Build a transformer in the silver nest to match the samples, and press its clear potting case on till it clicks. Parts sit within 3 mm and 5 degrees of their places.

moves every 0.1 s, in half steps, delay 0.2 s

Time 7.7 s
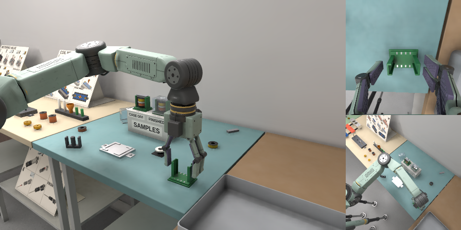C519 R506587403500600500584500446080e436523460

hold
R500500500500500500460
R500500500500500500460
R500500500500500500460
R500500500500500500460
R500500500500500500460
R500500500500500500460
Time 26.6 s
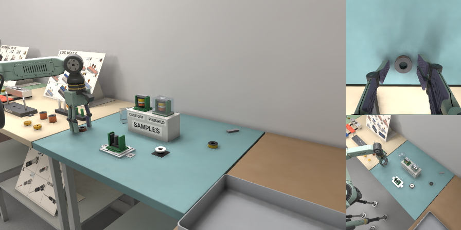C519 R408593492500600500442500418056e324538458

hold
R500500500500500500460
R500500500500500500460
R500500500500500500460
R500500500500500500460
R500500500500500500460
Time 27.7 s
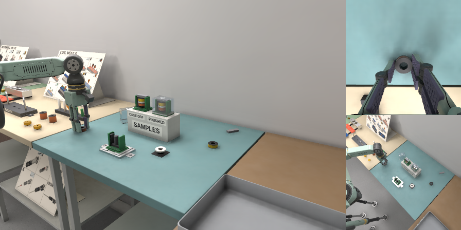C519 R407593492500600500442500418033e324538458

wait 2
R500488500
R502474497
R513462485
R532456469
R552454449
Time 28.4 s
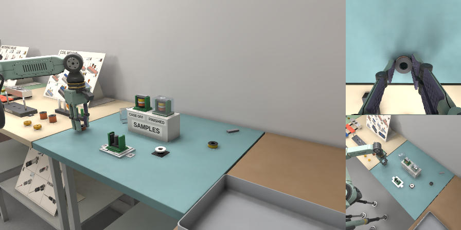C519 R408590491500600500442500418033e325536458

R565452434500500500500
R570458427
R575464424
R579468422
R575472424
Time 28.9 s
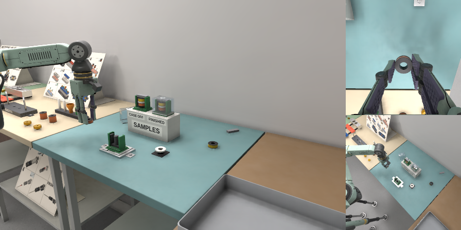C519 R423578476500600501442500418033e336527465

R576478422
R578482420
R571494430
R562504439
R546514454
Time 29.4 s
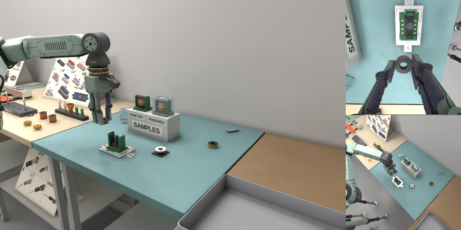C519 R443572456500600501442500418033e357518472

R531522468
R516522485
R508518493
hold
R500502500
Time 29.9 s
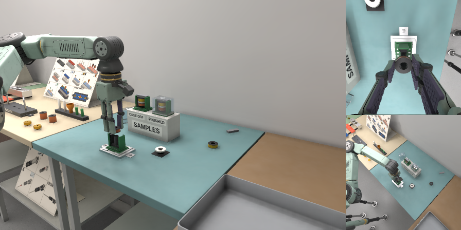C519 R453576447500600501442500418033e367517475

hold
hold
R499502502
R499504502
R500506500
R500506500
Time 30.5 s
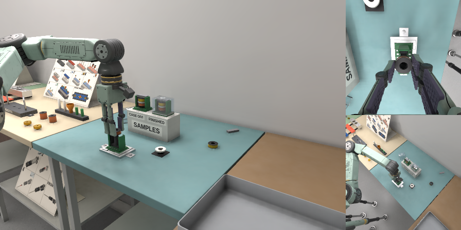C519 R452577447500600500442500418033e366518475

R500508500
R500508500
R500510500
R500510500
R500510500
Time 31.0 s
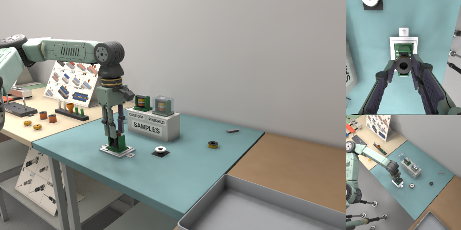C519 R452579447500600500442500418033e367519475

R500510500
R500512500
R500512500
R500512500
R500510500
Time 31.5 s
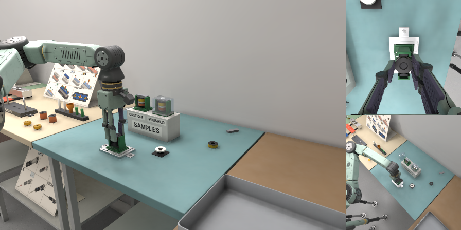C519 R453583447500600500442500418033e367520476

R500510500
R500512500
R500512500
R500510500
R500508500
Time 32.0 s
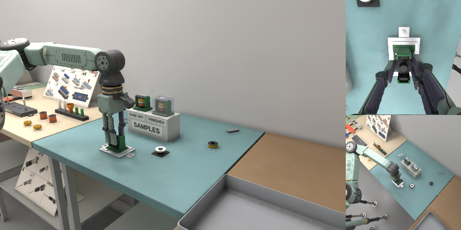C519 R453586447500600500442500418033e367521476

R500506500
hold
hold
R500500500500500500515
R500500500500500500511
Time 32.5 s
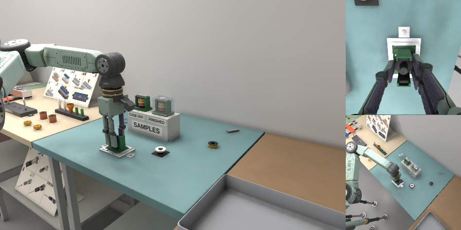C519 R453587447500600500442500418033e367522476

hold
hold
hold
hold
R500488500500500500512
R500472500
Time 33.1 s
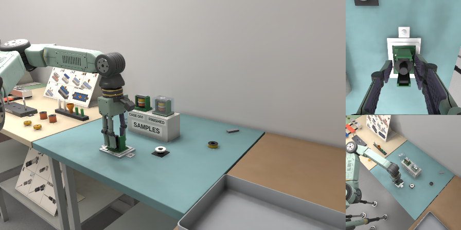C519 R453587447500600500442500418044e367522476

R500456500
R504446501
R527448497
R556458491
R581478487
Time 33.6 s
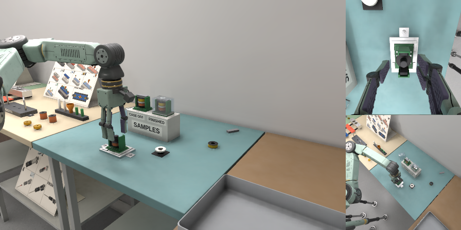C519 R453577447500600501442501418056e369517475

R595494488
R598510487
R595520488
R581532490
R566540491
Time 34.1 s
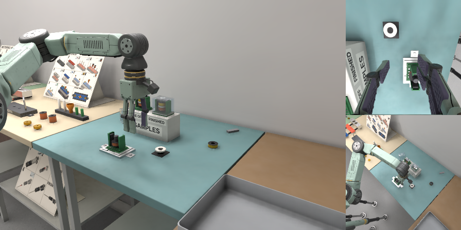C519 R476574444499600500442500418056e394515475

R544542495
R525540496
R510530500
R503518500
R500508500
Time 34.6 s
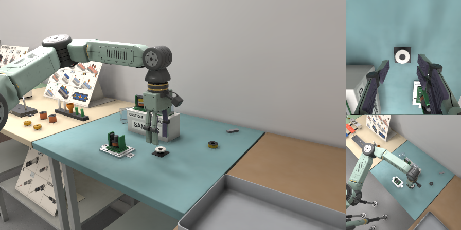C519 R489584442499600500442500418056e405519475

hold
hold
R502506501
R502512501
R502516501
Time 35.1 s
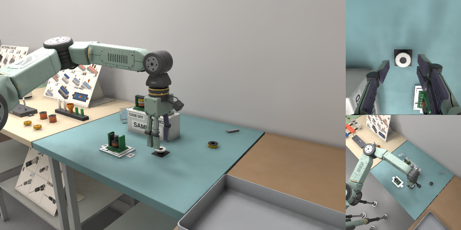C519 R489586442500600501442500418056e405520475

R500518500
R500516500
R500514500
R500510500
R500506500
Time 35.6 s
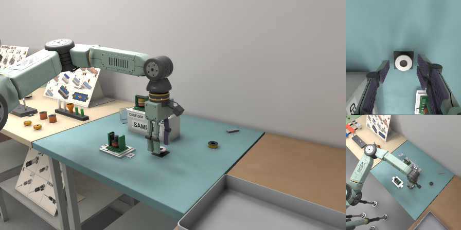C519 R489590442500600501442500418056e405522475

hold
hold
R500500500500500500460
R500500500500500500460
R500500500500500500460
R500500500500500500460
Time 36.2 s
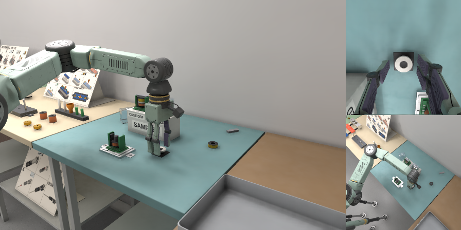C519 R489591442500600501442500418051e405522475

R500500500500500500460
R500500500500500500465
hold
hold
hold
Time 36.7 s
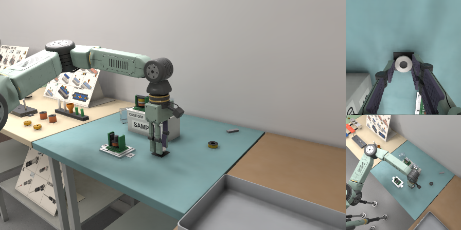C519 R489591442500600501442500418033e405522475

hold
R500488500
R497474500
R492454501
R480440503
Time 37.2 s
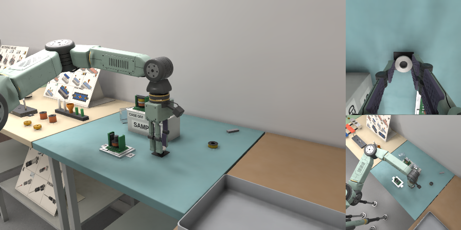C519 R489588442500600501442500418033e405521475

R451438506497500500500
R421442510
R402458513
R396476514
R405496512500500503500e406508501
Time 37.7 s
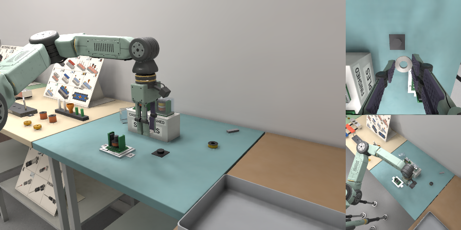C519 R474574444501600500442500418033e388514475

R413508511
R433518508
R454520506
R475520504
R489516502
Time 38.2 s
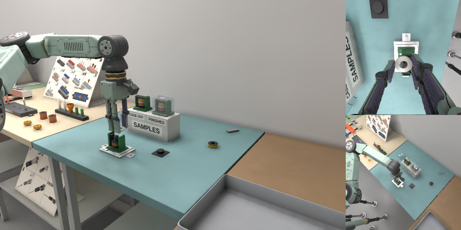C519 R454575447500600500442500418033e368517475

R494510501
hold
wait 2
R501502498
R501504498
R500506500
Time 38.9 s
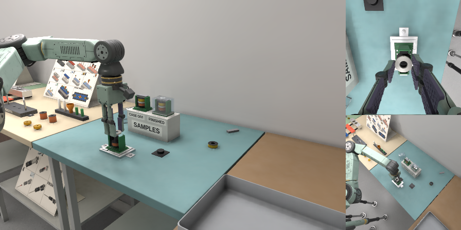C519 R452578447500600500442500418033e367518475

R500508500
R500508500
R500508500
R500508500
R500510500
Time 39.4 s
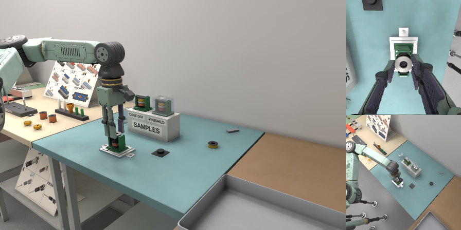C519 R453579447500600500442500418033e367519475

R500512500
R500512500
R500512500
R500512500
R500510500
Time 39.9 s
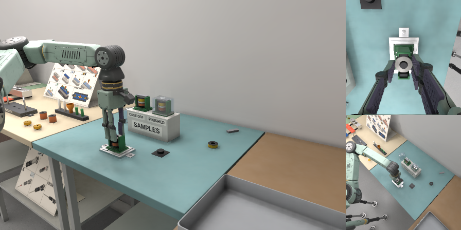C519 R453582447500600500442500418033e367520476

R500508500
hold
R500502500
hold
hold
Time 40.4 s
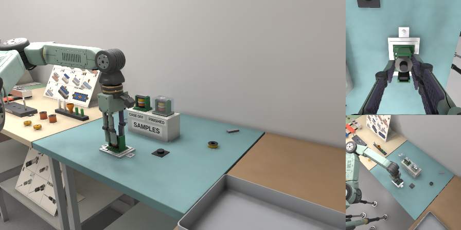C519 R453584447500600500442500418033e367521476

R500500500500500500515
R500500500500500500511
hold
hold
hold
hold
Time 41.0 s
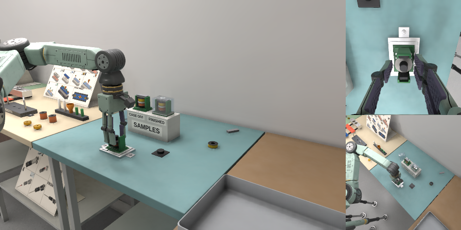C519 R453584447500600500442500418044e367521476

R500490500500500500512
R500480500
R500468500
R504458501
R525448503
R551444505
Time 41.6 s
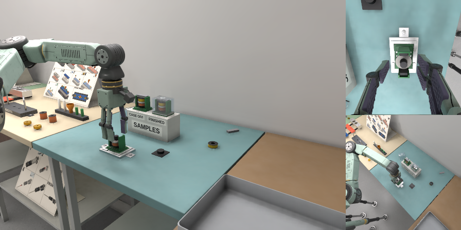C519 R453578447500600500442500418056e367518475

R579452508500500500500
R597466509
R608480512
R611486511
R606494510
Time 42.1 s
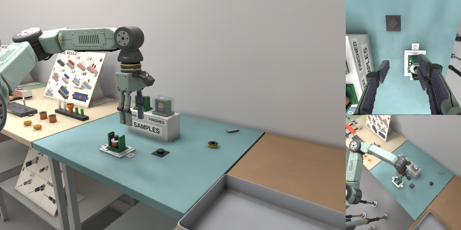C519 R474567449499600499442499418056e387513475

R609500510
R611506511
R608510512
R609518513
R608524512
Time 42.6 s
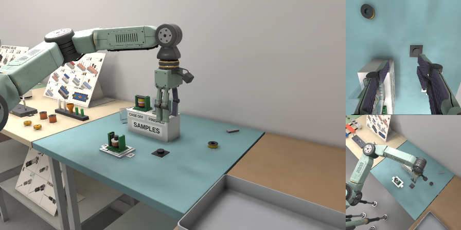C519 R502567452499600499442499418056e414514470

R606534510
R599542510
R585552510
R566556508
R542554506
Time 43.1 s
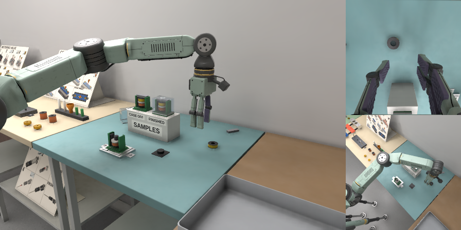C519 R528576454499600499442499418056e438523459

R524548505
R509536504
R503522502
hold
hold
